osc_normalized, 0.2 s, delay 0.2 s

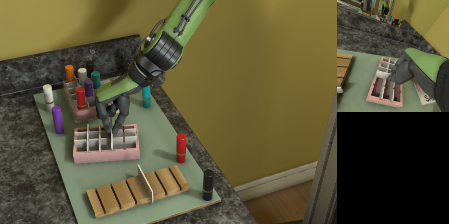R 342 -522 68, 21 4 -98, 50 -86 7, 0, tips 15 38 124, 17 52 126, 6 44 66, -10 41 59. Base. Camera 1030 87 814, -66 -43 -61, -55 84 0

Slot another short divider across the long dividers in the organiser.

[0.004, -0.001, -0.006, 0.017, -0.019, 0.001, 1.00, 0.000, 0.000, 0.000, 0.000, 0.000, 0.000, 0.000, 0.000, 0.000, 0.000, 0.000, 0.000, 0.000, 0.000, 0.000]
